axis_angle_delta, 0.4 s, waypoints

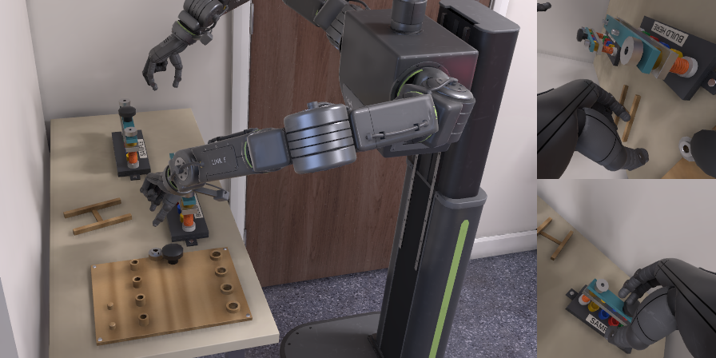R 494 -310 214, 0 0 -100, 100 0 0, 35, tips 13 15 104, 20 63 105, 5 63 105, -8 34 55, -18 33 50. L 566 38 90, 47 0 -88, 0 100 0, 24, tips 13 -14 105, 13 -65 106, 5 -36 62, -8 -34 56, -18 -33 50. Base. Camera 666 1125 856, -25 -81 -53, -96 27 4

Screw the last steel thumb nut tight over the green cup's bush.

right position: 0.0 0.1 0.0; rotation: -0.98 0.21 -0.02 0.1; gripper: 3.5; thumb: 0.0 0.0 0.0; index: 0.0 0.0 0.0; middle: 0.0 0.0 0.0; ring: 0.0 0.0 0.0; little: 0.0 0.0 -0.1
left position: 0.1 2.4 -2.3; rotation: -0.08 -0.30 -0.95 25.2; gripper: 2.4; thumb: 0.0 0.0 0.0; index: 0.0 0.0 0.0; middle: 0.0 0.0 0.0; ring: 0.0 0.0 0.0; little: 0.0 0.0 0.0
base: 0.0 0.0 0.0
